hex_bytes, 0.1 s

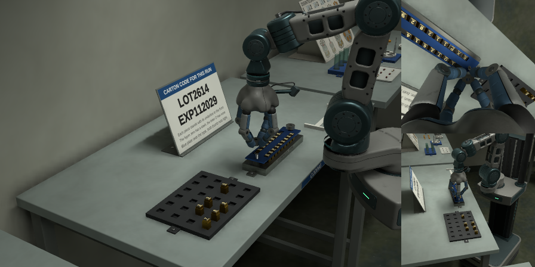R 135 609 1271, -1 100 0, -67 0 -74, 19, tips 0 -18 156, 18 0 157, 0 20 157, -20 0 157. Base. Camera 1604, -1 42 91, 100 3 0

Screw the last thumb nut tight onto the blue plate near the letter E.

80E8067FA7F37FA7C5F96800800800800800800800800800800800800800800800
